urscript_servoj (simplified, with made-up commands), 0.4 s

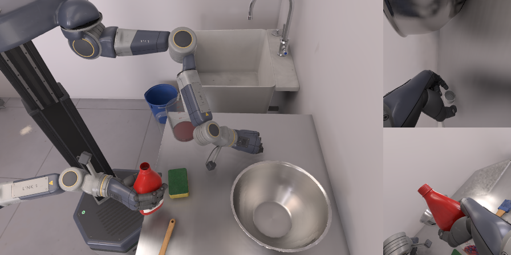R joints 26 41 -86 89 -24 -22 146, 541 134 166, 20 96 -21, 98 -19 7, 20, tips 18 26 124, 20 68 124, 3 53 128, -13 58 120, -27 66 109. L joints 47 79 -120 65 33 -70 61, 553 503 20, -28 61 -74, -89 -45 -2, 27, tips 15 -18 124, 15 -76 125, 6 -43 74, -10 -40 66, -21 -39 59. Torso joints 669. Camera 906 17 793, -55 37 -75, 62 78 -8
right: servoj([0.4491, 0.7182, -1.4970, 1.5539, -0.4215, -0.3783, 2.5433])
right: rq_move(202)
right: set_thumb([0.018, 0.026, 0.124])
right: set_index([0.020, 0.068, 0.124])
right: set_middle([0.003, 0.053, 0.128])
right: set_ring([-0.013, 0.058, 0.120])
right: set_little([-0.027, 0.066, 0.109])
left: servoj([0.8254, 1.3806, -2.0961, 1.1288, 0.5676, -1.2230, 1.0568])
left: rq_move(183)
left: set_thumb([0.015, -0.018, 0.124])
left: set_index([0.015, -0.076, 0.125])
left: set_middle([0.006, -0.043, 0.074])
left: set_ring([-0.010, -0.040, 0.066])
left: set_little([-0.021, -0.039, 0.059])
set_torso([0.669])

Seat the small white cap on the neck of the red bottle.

right: servoj([0.4493, 0.7288, -1.5025, 1.5591, -0.4098, -0.3874, 2.5413])
right: rq_move(242)
right: set_thumb([0.019, 0.064, 0.109])
right: set_index([0.020, 0.063, 0.123])
right: set_middle([0.005, 0.036, 0.119])
right: set_ring([-0.013, 0.056, 0.120])
left: servoj([1.0185, 1.4087, -2.0050, 1.2405, 0.6440, -1.0109, 1.0660])
left: set_thumb([0.014, -0.017, 0.124])
left: set_little([-0.021, -0.039, 0.060])
set_torso([0.667])
